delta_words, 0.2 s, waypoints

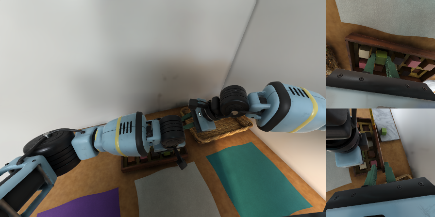R 79 376 311, -58 78 24, -19 -42 89, 22. L 15 482 253, -5 97 22, -98 0 -22, 29. Base. Head -6 43. Camera 525, 0 68 73, 100 0 0

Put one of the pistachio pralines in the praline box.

R right 0 L left 1 down 5 close 1 B500500500 E499500
